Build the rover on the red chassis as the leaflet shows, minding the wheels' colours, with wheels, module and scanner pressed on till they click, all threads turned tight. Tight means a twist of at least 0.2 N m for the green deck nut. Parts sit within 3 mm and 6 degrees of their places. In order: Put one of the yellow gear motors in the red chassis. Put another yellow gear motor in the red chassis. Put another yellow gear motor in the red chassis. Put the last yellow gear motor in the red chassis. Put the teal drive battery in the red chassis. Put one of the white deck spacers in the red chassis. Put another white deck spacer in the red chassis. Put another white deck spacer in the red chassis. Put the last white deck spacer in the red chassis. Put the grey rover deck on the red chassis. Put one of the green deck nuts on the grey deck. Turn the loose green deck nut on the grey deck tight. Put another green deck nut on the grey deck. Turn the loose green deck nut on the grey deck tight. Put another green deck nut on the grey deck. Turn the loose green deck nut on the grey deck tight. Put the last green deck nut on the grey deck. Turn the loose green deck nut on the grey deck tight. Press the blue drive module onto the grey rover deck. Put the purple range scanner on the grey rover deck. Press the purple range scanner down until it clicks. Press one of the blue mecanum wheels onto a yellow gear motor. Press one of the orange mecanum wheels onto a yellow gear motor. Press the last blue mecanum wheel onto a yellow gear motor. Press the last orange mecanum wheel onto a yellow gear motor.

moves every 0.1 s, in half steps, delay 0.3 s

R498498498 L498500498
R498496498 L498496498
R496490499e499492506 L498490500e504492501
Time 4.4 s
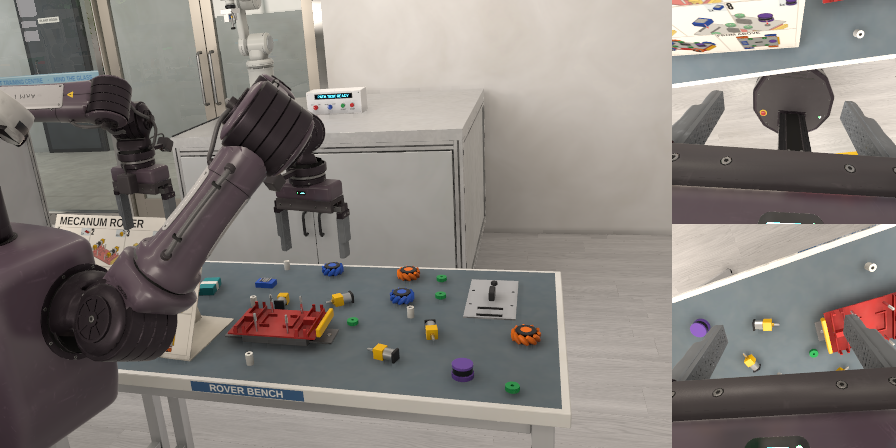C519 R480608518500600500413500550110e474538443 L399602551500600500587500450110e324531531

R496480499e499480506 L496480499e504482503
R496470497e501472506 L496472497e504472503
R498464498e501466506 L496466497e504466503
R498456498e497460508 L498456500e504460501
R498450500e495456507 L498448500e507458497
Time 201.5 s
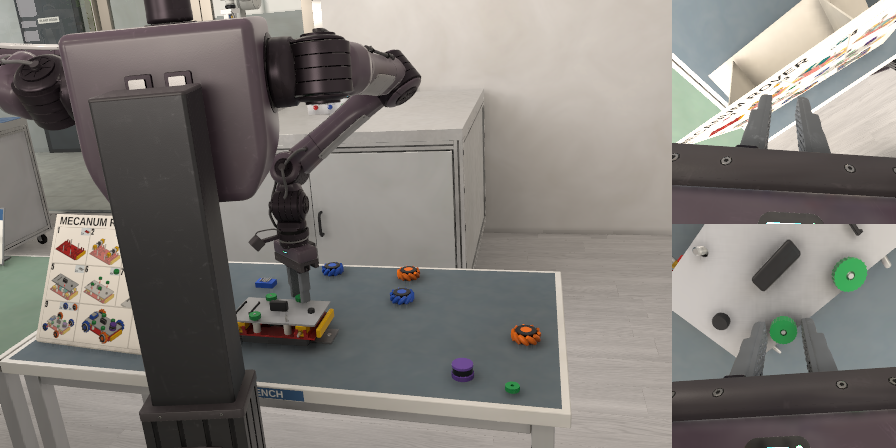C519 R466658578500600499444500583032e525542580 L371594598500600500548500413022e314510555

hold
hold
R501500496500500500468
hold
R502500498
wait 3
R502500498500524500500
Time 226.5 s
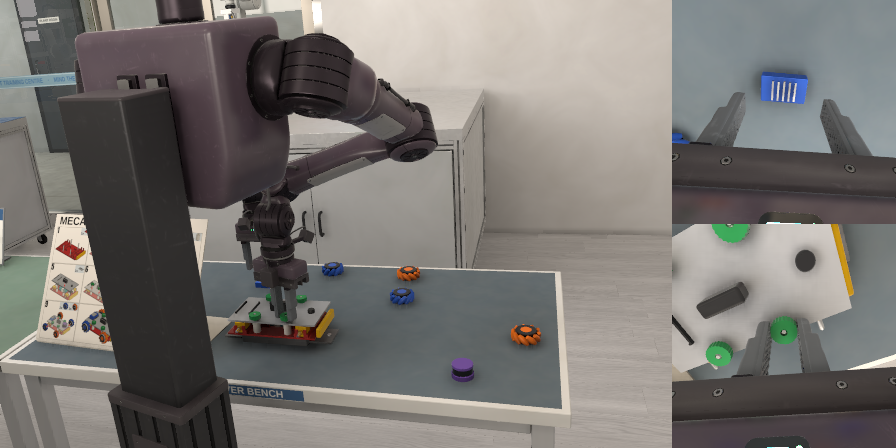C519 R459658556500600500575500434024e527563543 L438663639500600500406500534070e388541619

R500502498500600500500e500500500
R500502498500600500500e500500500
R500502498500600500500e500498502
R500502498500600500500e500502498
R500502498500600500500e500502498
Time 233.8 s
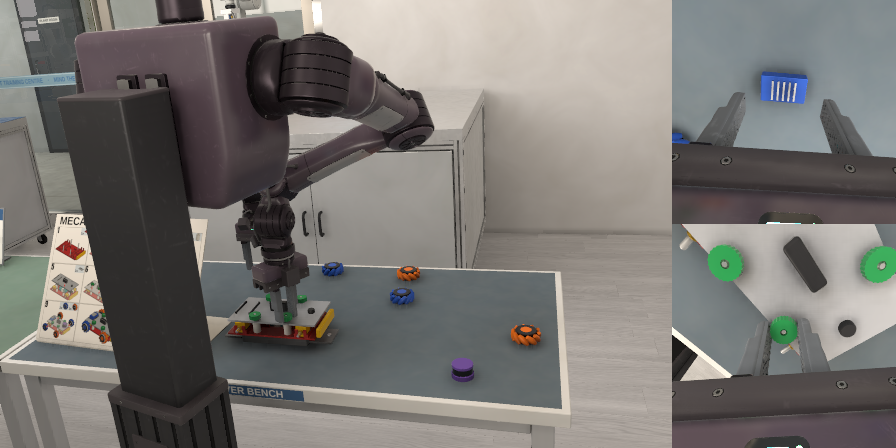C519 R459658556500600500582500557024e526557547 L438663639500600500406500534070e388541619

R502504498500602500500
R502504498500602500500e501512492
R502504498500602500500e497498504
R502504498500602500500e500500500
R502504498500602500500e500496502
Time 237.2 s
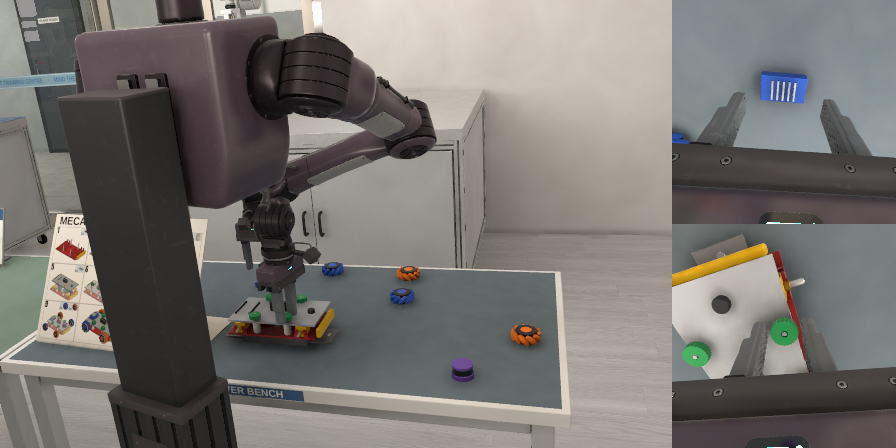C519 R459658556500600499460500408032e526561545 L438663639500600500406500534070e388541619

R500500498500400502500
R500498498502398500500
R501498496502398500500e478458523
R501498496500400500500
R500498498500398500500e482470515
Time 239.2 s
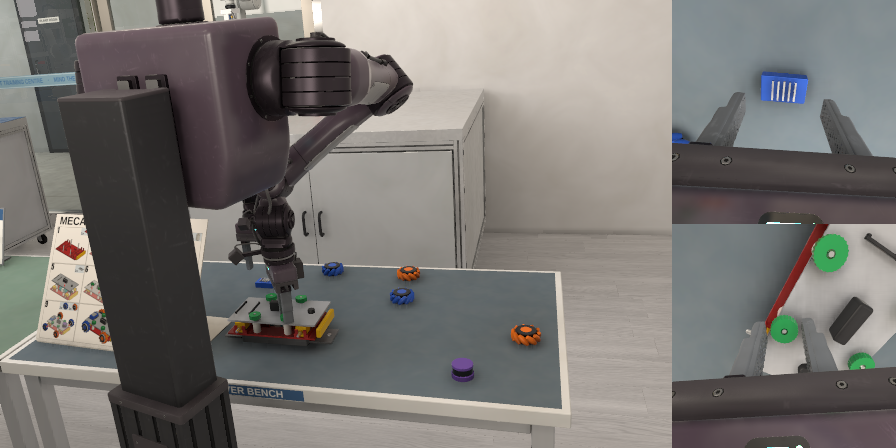C519 R459658556500600500463500593032e517542556 L438663639500600500406500534070e388541619

hold
R500498498500500500500
R500498498500500500468
R500500498
hold
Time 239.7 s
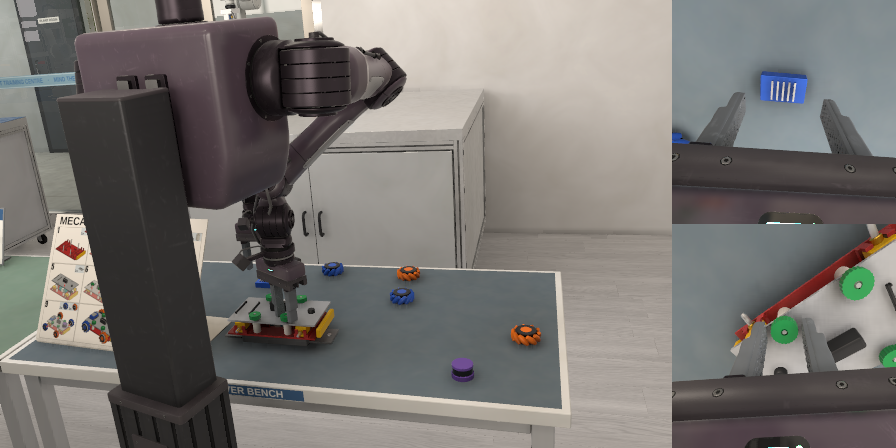C519 R459658556500600500433500575032e515539558 L438663639500600500406500534070e388541619

hold
hold
hold
R501500496500522500500
R501500496500564500500
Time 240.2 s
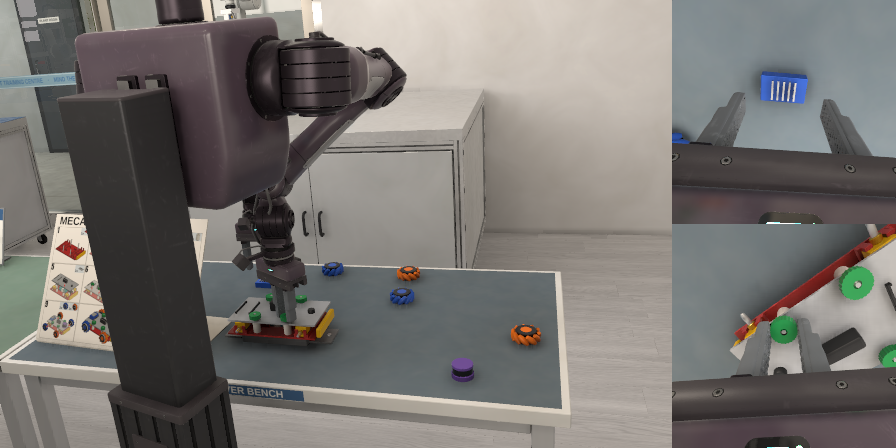C519 R459658556500600500433500575025e515539558 L438663639500600500406500534070e388541619

R501502496500594500500
R501502496500602500500
R500504498500602500500
R500504498500602500500
R500504498500602500500
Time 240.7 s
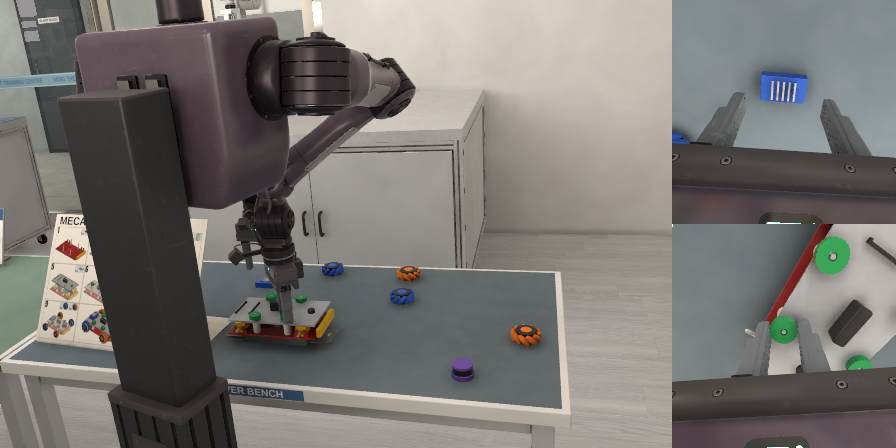C519 R459658556500600500480500598025e518543555 L438663639500600500406500534070e388541619

R500506498500602500500
R500504498500602500500
R500504498500602500500
R500504498500602500500
R502504498500602500500
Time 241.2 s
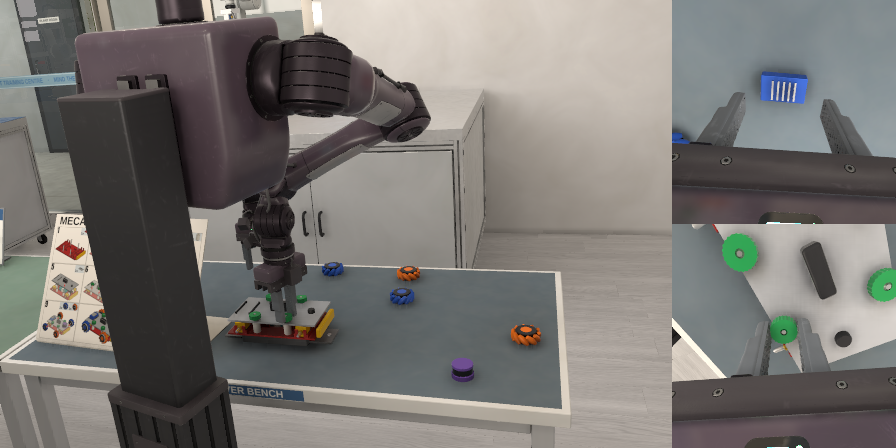C519 R459658556500600500570500572025e524554549 L438663639500600500406500534070e388541619

R502504498500602500500
R502504498500602500500
R502504498500602500500e503522482
R502504498500602500500e499510492
R502504498500602500500e500498502
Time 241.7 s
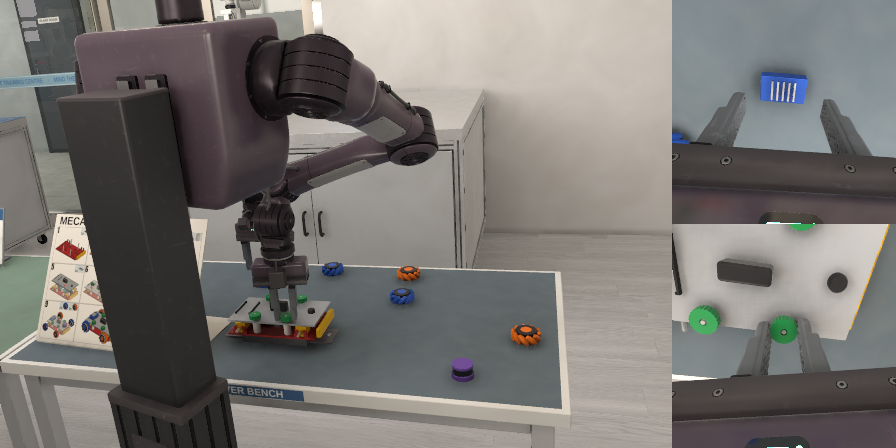C519 R459658556500600500598500482025e527564542 L438663639500600500406500534070e388541619

R502504498500604500500e500500500
R502504498500602500500e500496502
R502504498500602500500
R502504498500602500500e500502498
R503504496500602500500e497494506
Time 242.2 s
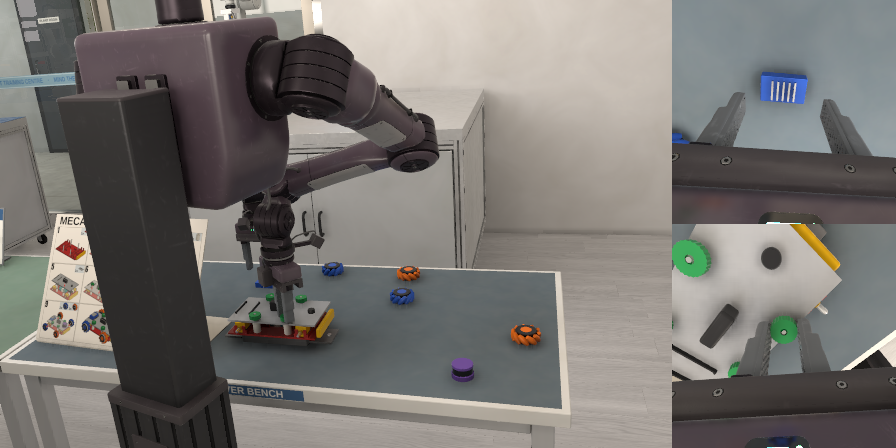C519 R459658556500600500539500408025e528567540 L438663639500600500406500534070e388541619

R503504496500602500500e500498502
R503504496500602500500e500504498
R503504496500602500500e501504496
R503504496498602500500e500498502
R503504496498578500500e499496504
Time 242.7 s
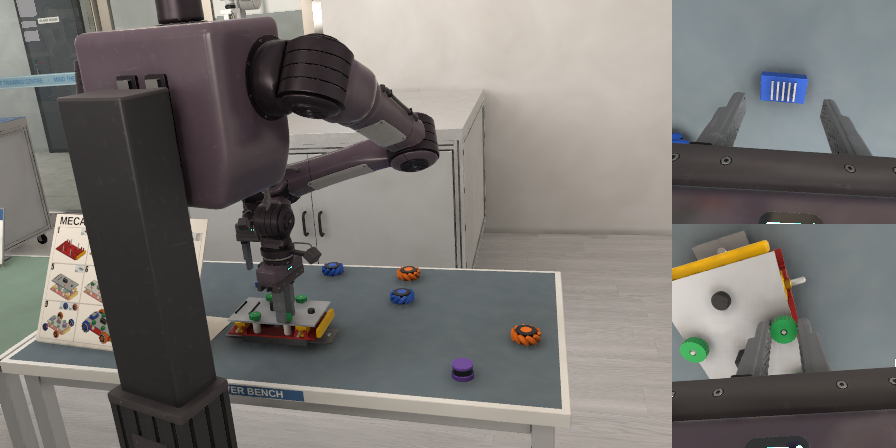C519 R459658556500600500446500416025e528567540 L438663639500600500406500534070e388541619

R503504496500538500500
hold
hold
R503504496500498500510
R503504496500498500508
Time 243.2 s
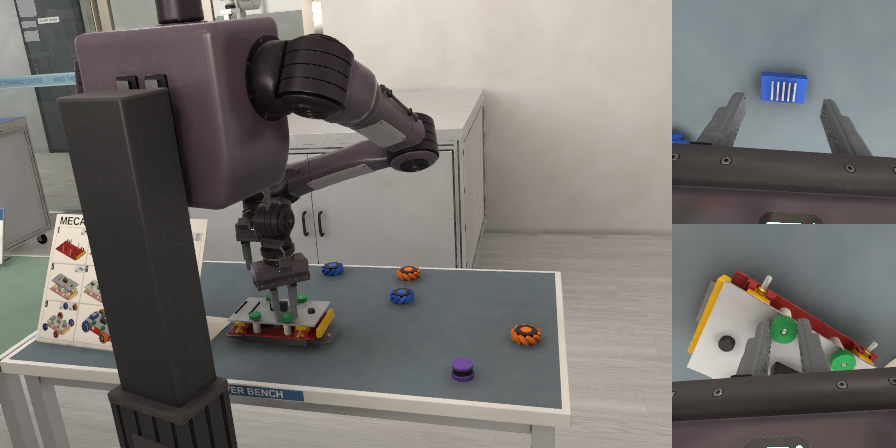C519 R459658556500600500406500467025e528567540 L438663639500600500406500534070e388541619

hold
hold
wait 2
R500498498500492500500
R498498498500456500500
R498496498500418500500
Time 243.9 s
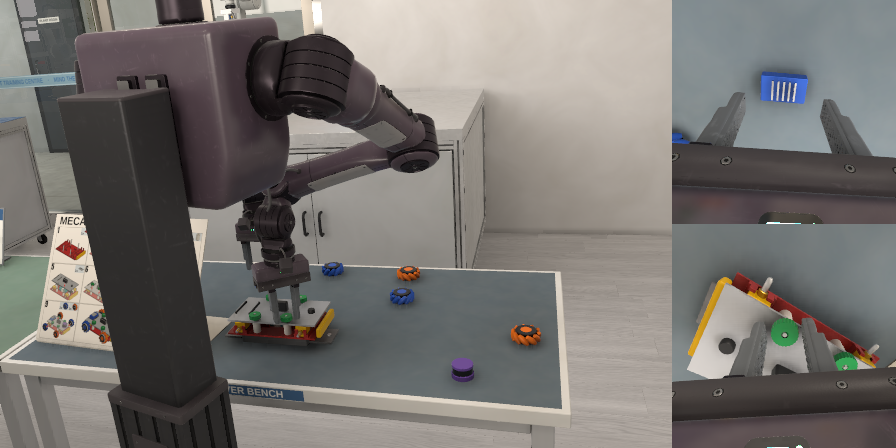C519 R459659556500600500406500466033e528567540 L439663639500600500406500534070e388541619

R500496498500402500500e496464526
R502496498500398500500
R500496498500398500500
R501496496500400500500e490462525
R500498498500400500500
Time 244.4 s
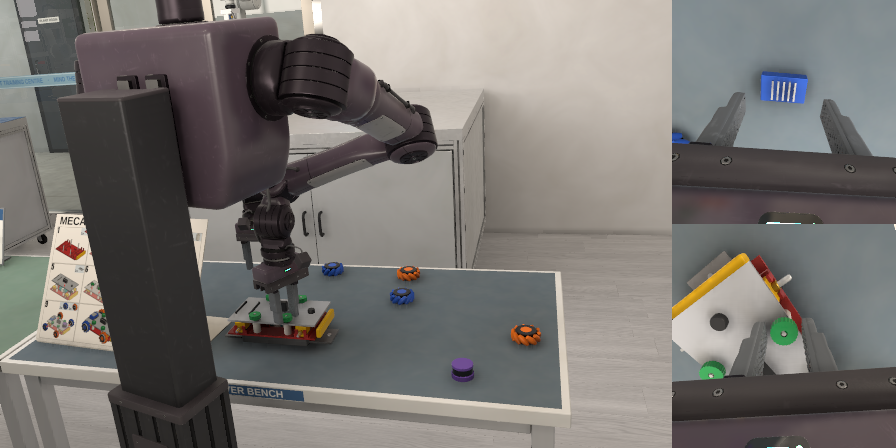C519 R459658556500600500436500424033e527562543 L438663639500600500406500534070e388541619

R500498498500398500500
R500498498500398500500e484460524
R500500498500400500500
R500500498500398500500
R501498496500398502500e479462519
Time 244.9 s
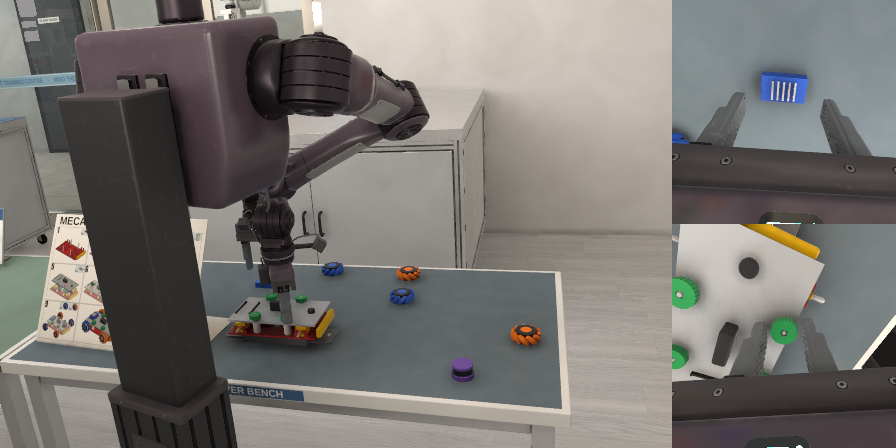C519 R459658556500600500528500404033e523552550 L438663639500600500406500534070e388541619

R501498496500400502500e484470514
R500498498500400500500e495488505
R502498498500398500500e500498500
R502500498500398500500e502502498
R501500496500398500500e500500500
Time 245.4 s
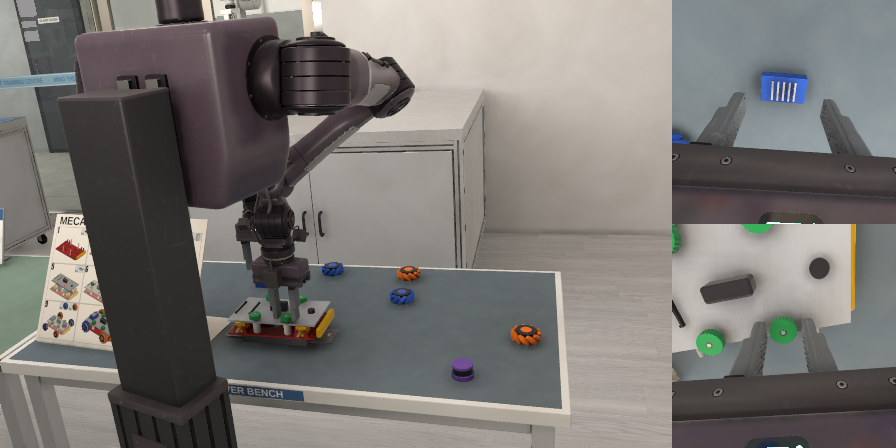C519 R459658556500600500595500469033e518542556 L438663639500600500406500534070e388541619

R500500498500398500500e502498500
R500498498500398500500e509502497
R500498498500398502500e502500498
R501500496500398502500e498494502
R501500496502400500500e502502498
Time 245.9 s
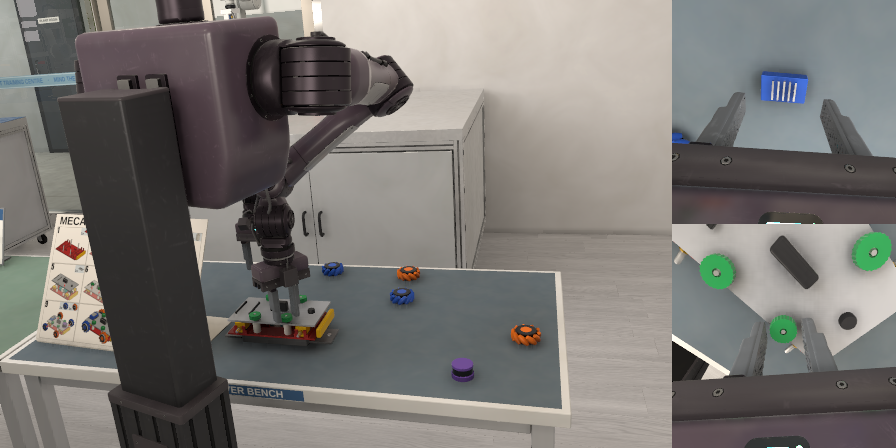C519 R459658556500600500578500562033e517542556 L438663639500600500406500534070e388541619

R500498498502400500500e500498500
R500498498500398500500e498496502
R500498498500398500500e502502498
R500500498500406500500e498496502
R500500498500442500500
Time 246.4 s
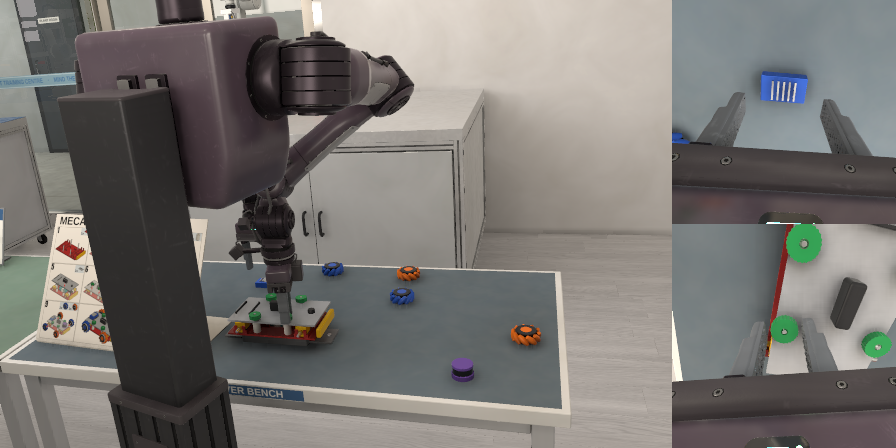C519 R459658556500600500492500600033e517542556 L438663639500600500406500534070e388541619

R500498498500480500500
R501498496
hold
R501500496500500500468
hold
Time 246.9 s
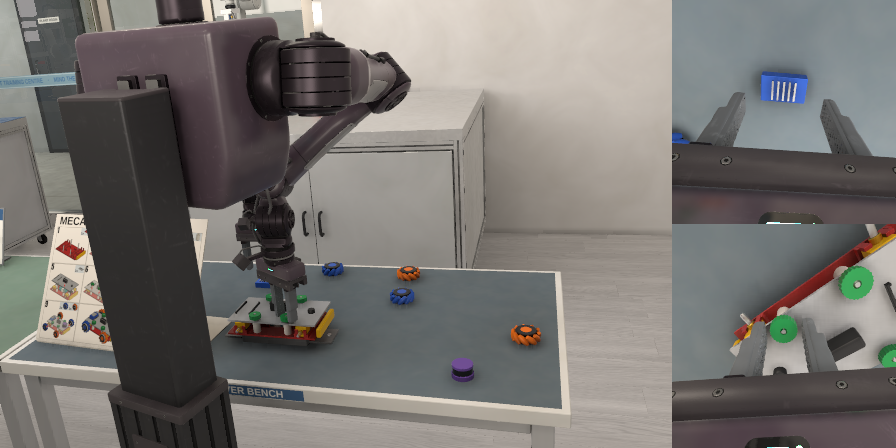C519 R459658556500600500433500574033e516541557 L438663639500600500406500534070e388541619

hold
hold
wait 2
R502500498500508500500
R500500498500544500500
R500502498500582500500
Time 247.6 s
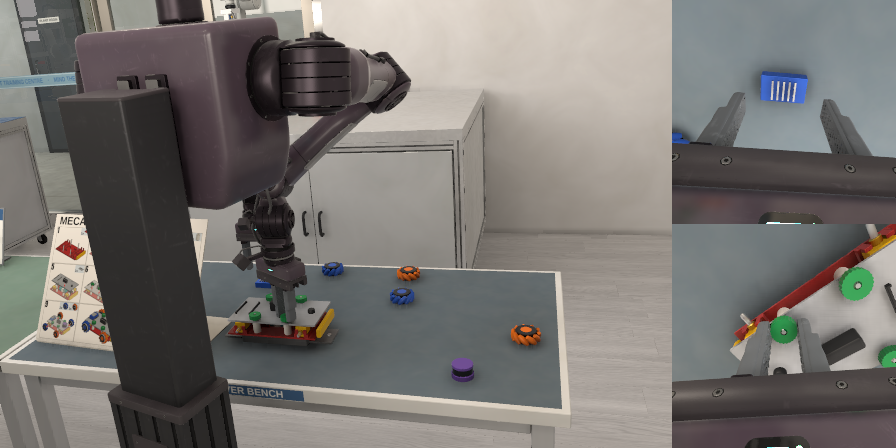C519 R459658556500600500433500574024e516541557 L438663639500600500406500534070e388541619

R500502498500600500500
R500504498500602500500
R500504498500602500500
R500506498500602500500
R500506498500604500500
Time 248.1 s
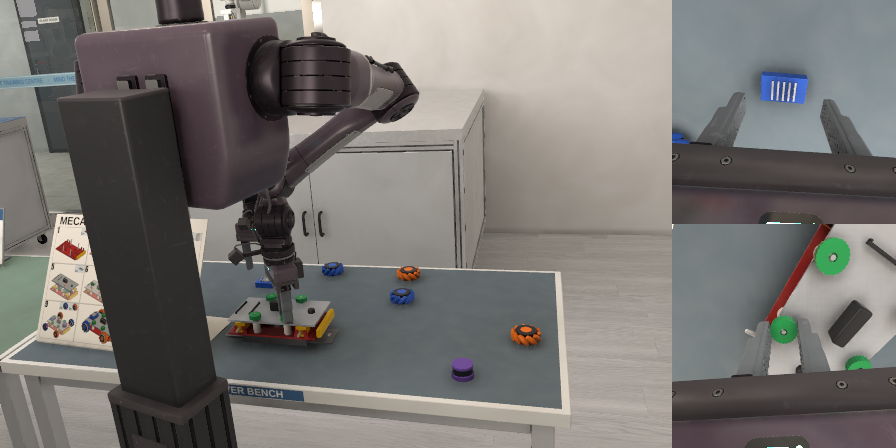C519 R459658556500600500479500598024e520546554 L439663639500600500406500534070e388541619

R500506498500604500500
R502506498500602500500
R502506498500602500500
R502506498500604500500
R502506498500604500500
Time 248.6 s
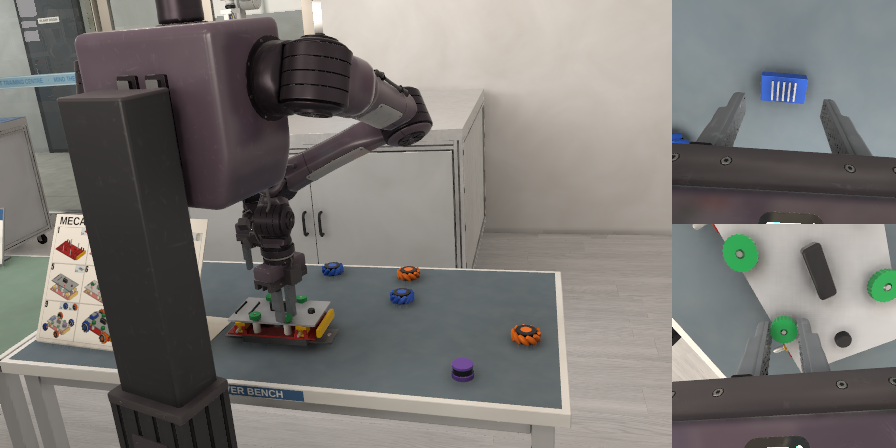C519 R459658556500600500570500572024e525557547 L438663639500600500406500534070e388541619

R502506498500602500500
R502506498500602500500e501512490
R502506498500604500500
R502504498500604498500e498504498
R502504498500602498500e497498504
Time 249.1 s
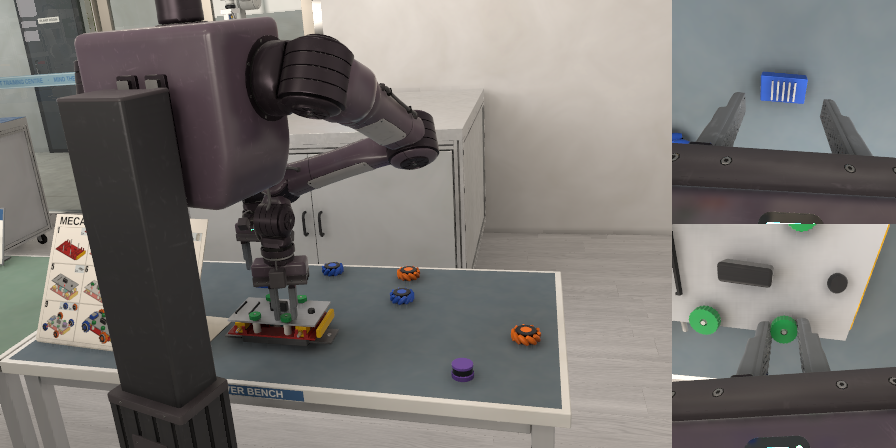C519 R459658556500600500598500482024e528567540 L438663639500600500406500534070e388541619

R502504498500602500500e499496504
R502504498500604500500e499496504
R502504498500604498500e498502500
R502504498500602500500e498502498
R503504496500602500500e498502498
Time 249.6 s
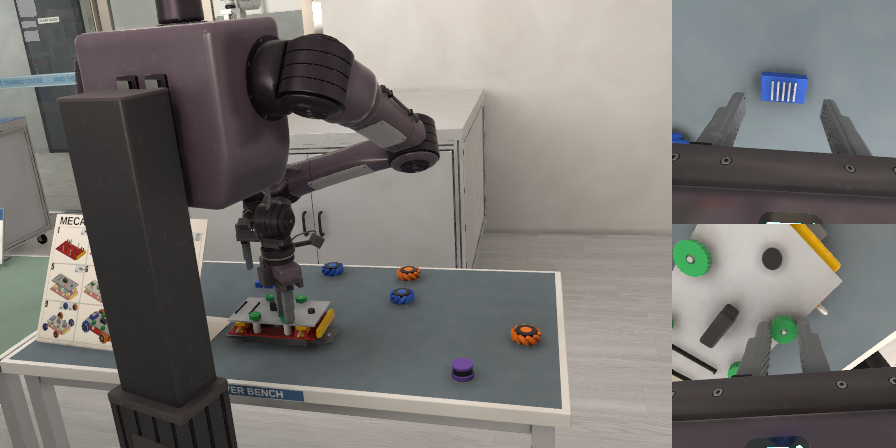C519 R459658556500600500540500408024e528567540 L438663639500600500406500534070e388541619

R503504496500602500500e497498504
R503504496500604500500e500504498
R503504496500604500500e500502498
R500504498500596500500e499504496
R500504498500560500500
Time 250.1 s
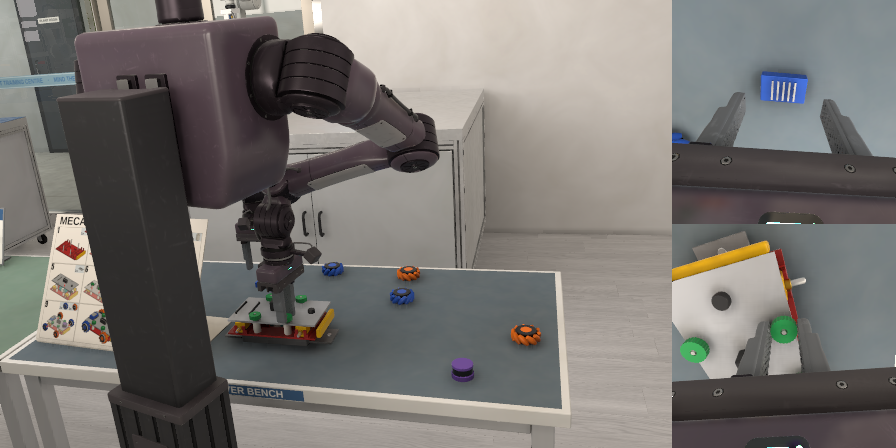C519 R459658556500600500446500416024e528567540 L438663639500600500406500534070e388541619

R502504498500524500500
hold
hold
L501522496
L501546494
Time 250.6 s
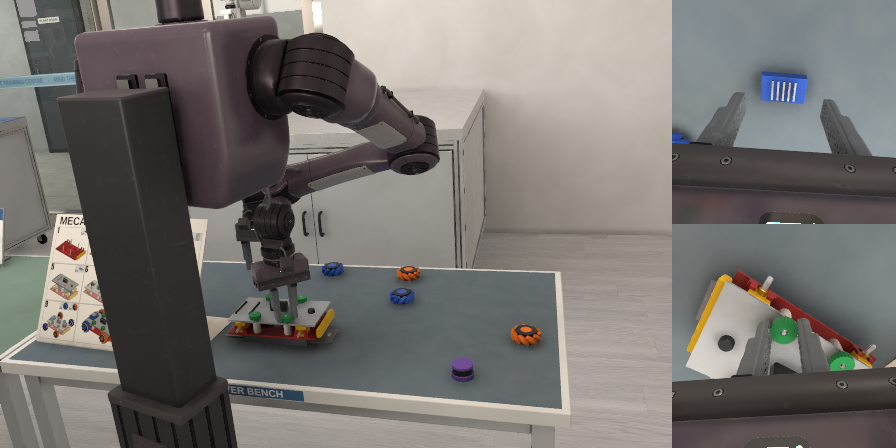C519 R459658556500600500407500464024e528568539 L438663639500600500406500534070e388541619

L501548494
L501536496502500500500
L500518498
L500504498
hold
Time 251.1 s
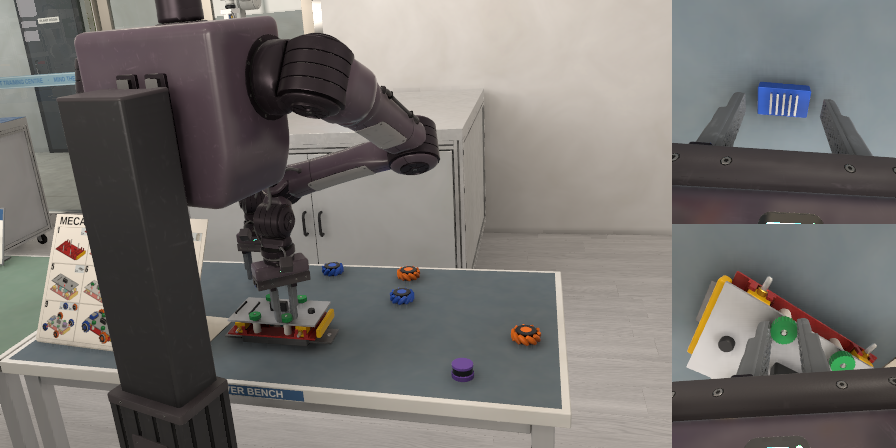C519 R459658556500600500406500465024e528568539 L438671638500600499406500534070e392546618

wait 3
L502496498
hold
L503498496
hold
hold
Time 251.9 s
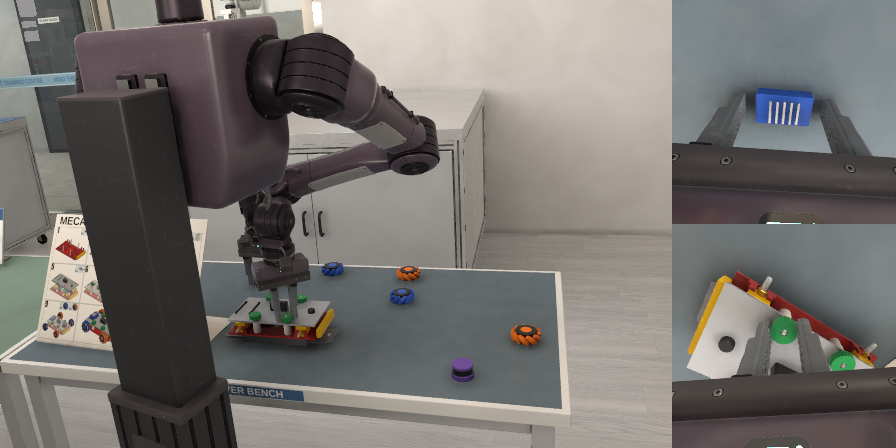C519 R459658556500600500406500466024e528568539 L438673639500600500406500534070e393548618

R502504498500502500538 L500498498500500500460
L500498498500500500460
L500498498500500500460
hold
L500498498500500500460
L500498498500500500490
R501492496 L499490496500500500490
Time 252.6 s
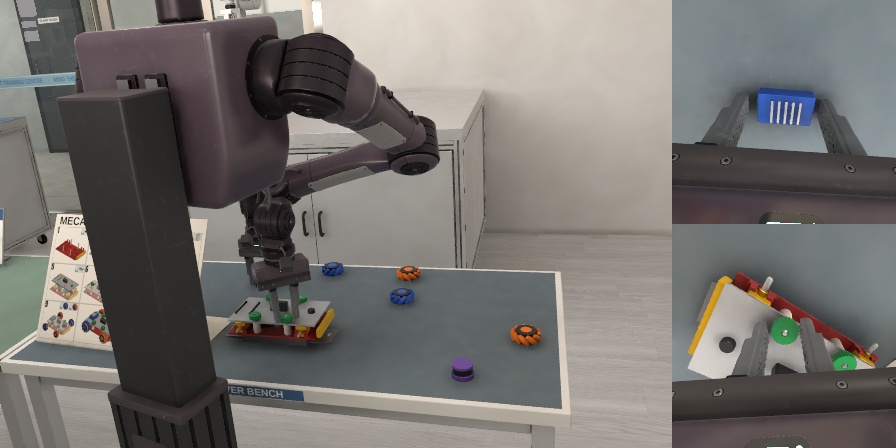C519 R459658556500600500406500466037e528568539 L439673638500600500406500534058e393548618

R509458491e514470512 L500458488502506500490e483480506
R524428485e533454509 L499426478502514500500e463464507
R555444470500502500500 L497430451500532502500e463464505
R581476456500506500500 L497450423500552502500e471476502
R595494449500506500500 L499466409500562500500e476490498
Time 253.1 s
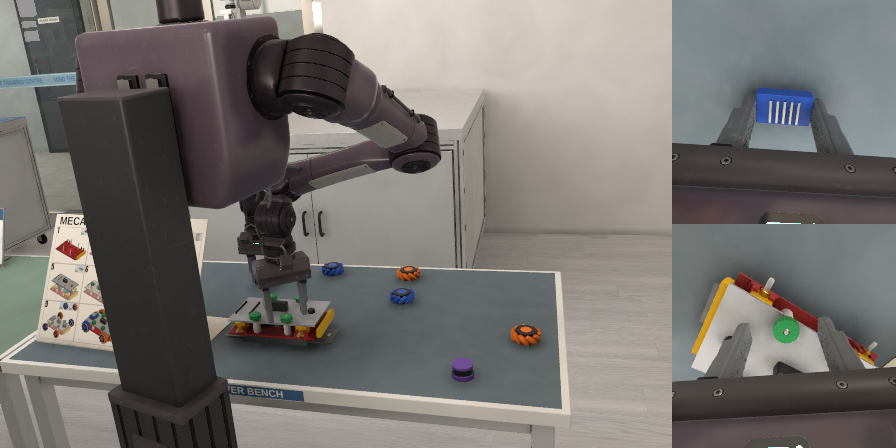C519 R460655556500600500406500467062e529565540 L439670638500600500406500535049e390546618

R597500450500504500500 L500474407500562500500
R594500453500506500500 L496476406500562500500
R592502453500506500500 L494476408500564502500
R590500453500504500500 L495476410498562502500e502502500
R592500451500504500500 L498476409498562500500e502506500
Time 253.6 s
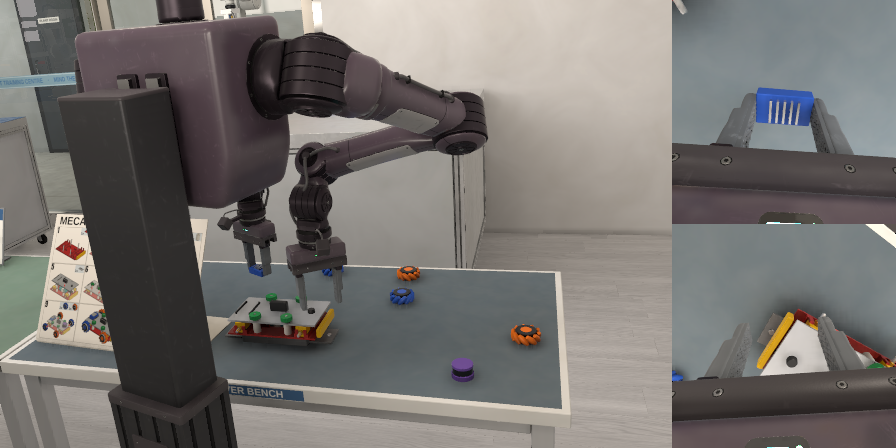C519 R482647545500600500405500470062e549557523 L438656618500600501433499574049e381539619

R592500451500506498500 L496476408500562500500
R592500451500506498500 L496476408500562500500
R592502451500506500500 L498480409500562500500
R592502451500506500500 L494490416500558500500
R592500451500506500500 L496522447500538500500
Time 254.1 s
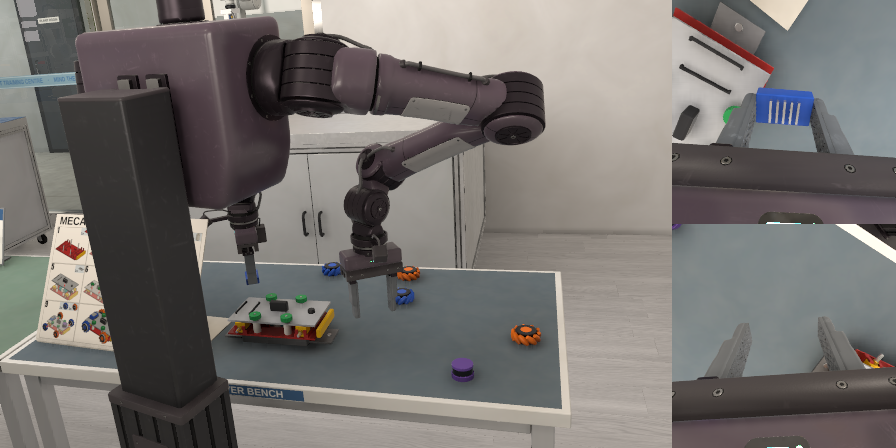C519 R508647532500600500403500475062e562546491 L437650593500600501488499599049e382538619

R592502453 L497548479500514500500e507546493
R583516458498504500500 L497536495e493538493
R568532466498504498500 L496512501498500500500e490514497
R537550479500502498500 L498500502e496502499
R511562492
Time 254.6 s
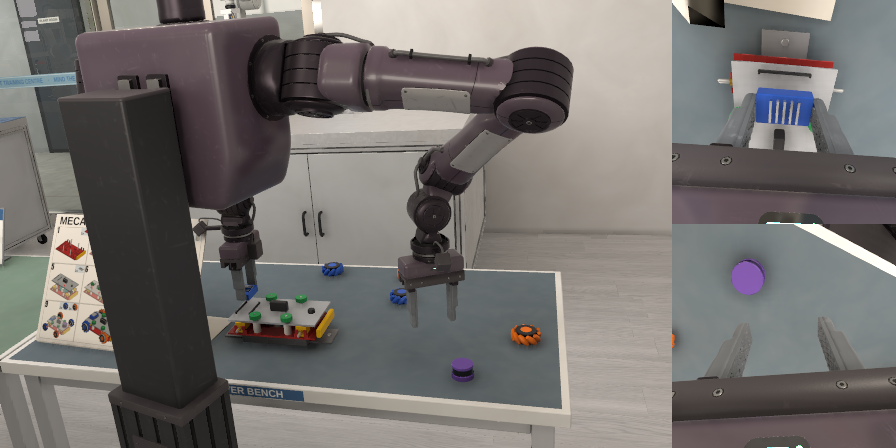C519 R534648519499600500402499480062e559536462 L437652575500600501530499595049e391543619

R498540498
R498510502
hold
R496498499
hold
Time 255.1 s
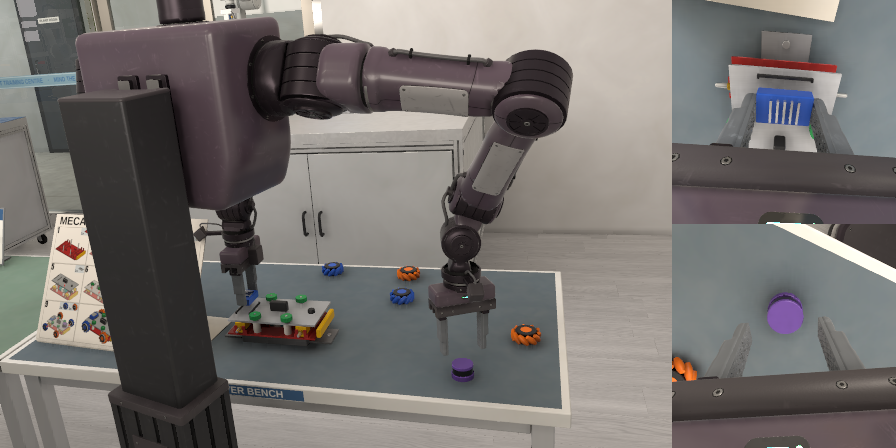C519 R544661514500600500402500482062e559538462 L437654576500600500530500595049e389545619

hold
R496498501 L496500499
L496502499
R496498501
L496500499
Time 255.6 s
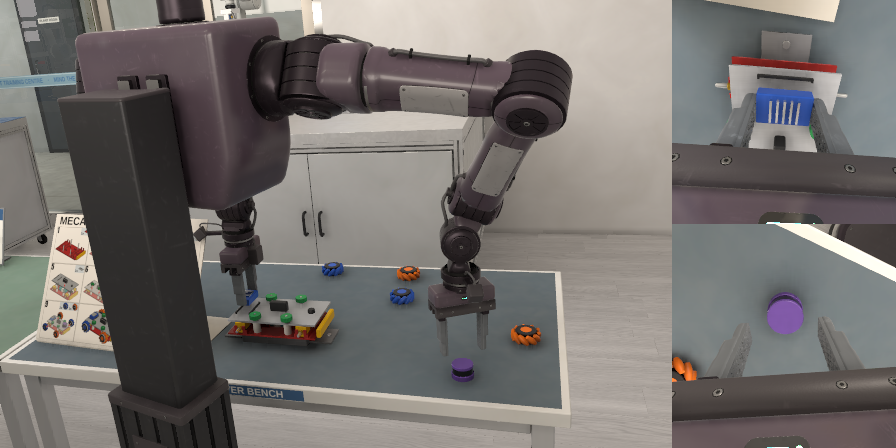C519 R544661514500600500402500482062e559538462 L437654576500600500530500595049e389545619

hold
hold
L496502499499500510500
L494504499497500520500
L496504499494498523500
L496504499495498521500
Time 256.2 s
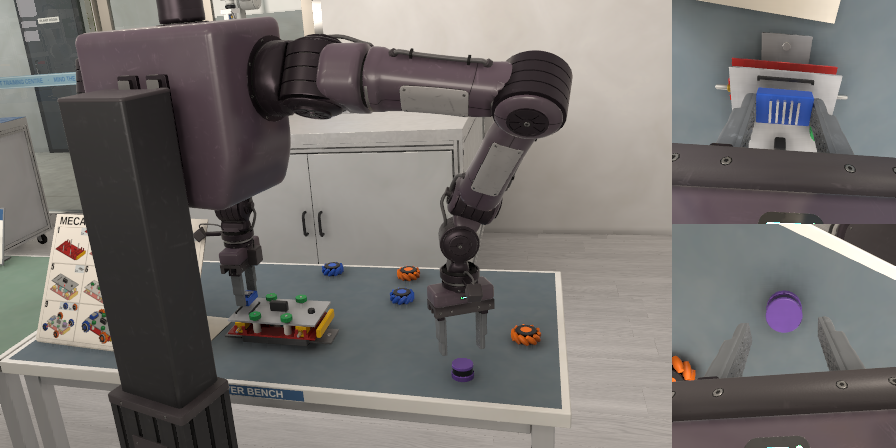C519 R543661514500600500402500482062e559538463 L436654576500600500530500595049e389545619

L496508497
L498512498499500504500
L498508500
L502502500
hold
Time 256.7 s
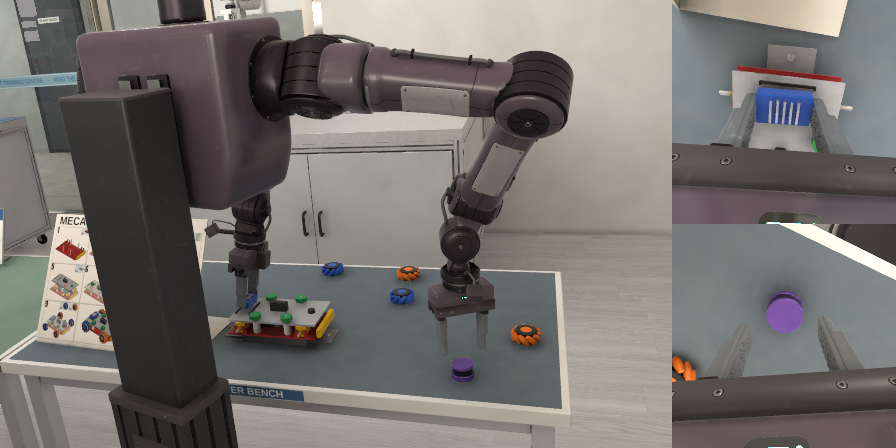C519 R544661514500600500402500482062e559538463 L436656575483598496528509596049e400547618

L502500502500500498500
L499502504502500488500
L498504502505502479500
L496506499506502475500
L496506499505500479500
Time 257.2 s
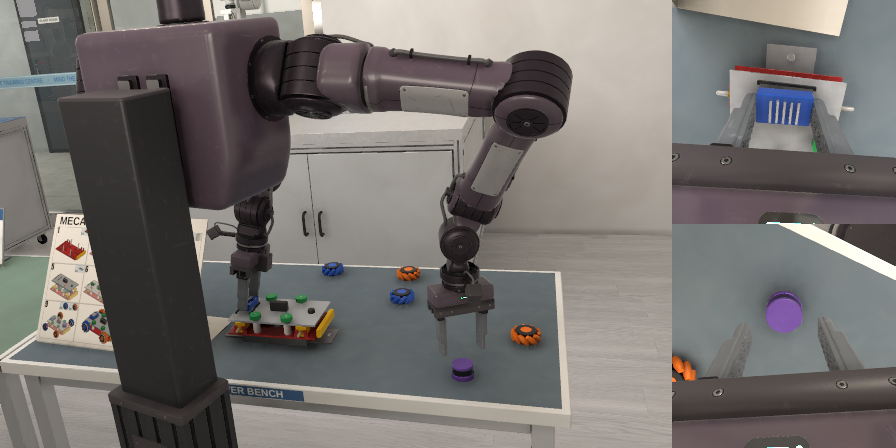C519 R544661514500600500402500482062e559538463 L436657576482598496528509595049e401548617

L496502499504500486500
hold
hold
hold
L498508500
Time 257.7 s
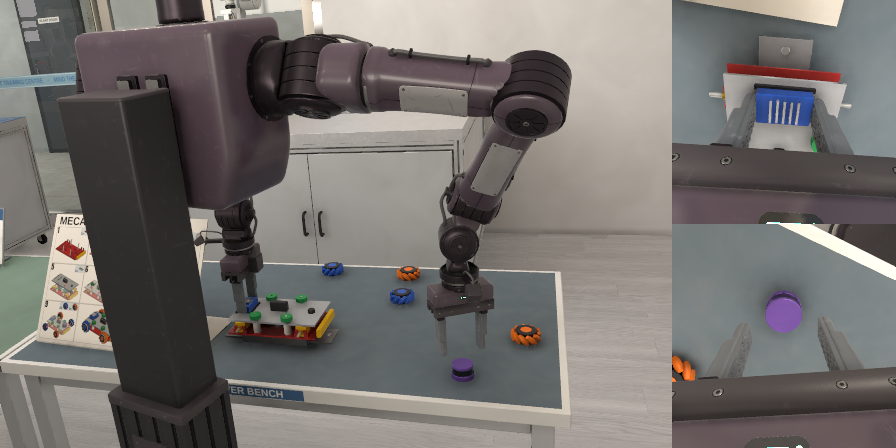C519 R543660514500600500402500482062e559538463 L436658576500600500530499595049e389548618

L498516500
L498524500
L496530499e499522494
L496530499e497522493
Le501520494
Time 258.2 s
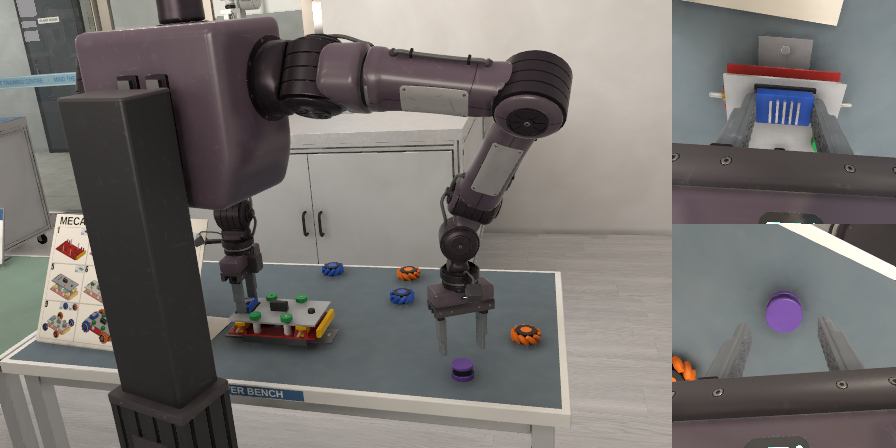C519 R543660514500600500402500482062e559538463 L436659576500600501530499595049e389548618

hold
hold
L496520499
L496510499
L496500499
